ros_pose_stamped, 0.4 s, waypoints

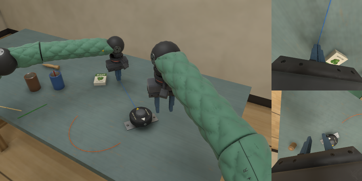R 532 -528 197, 0 0 -100, -33 95 0, 36. L 907 -226 32, 8 5 -100, -57 82 0, 0. Camera -53 -599 742, 76 22 -62, 24 -97 -5
right_pose: {position: {x: 0.5320, y: -0.5278, z: 0.1971}, orientation: {x: 0.165, y: -0.986, z: 0.000, w: 0.002}}
right_gripper: {position: 0.0361}
left_pose: {position: {x: 0.9073, y: -0.2258, z: 0.0317}, orientation: {x: -0.297, y: 0.954, z: 0.013, w: 0.044}}
left_gripper: {position: 0.0005}

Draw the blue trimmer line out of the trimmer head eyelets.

right_pose: {position: {x: 0.5218, y: -0.4924, z: 0.1802}, orientation: {x: 0.315, y: -0.949, z: 0.001, w: 0.001}}
left_pose: {position: {x: 0.9680, y: -0.1852, z: 0.0306}, orientation: {x: -0.296, y: 0.950, z: 0.028, w: 0.091}}
left_gripper: {position: 0.0003}
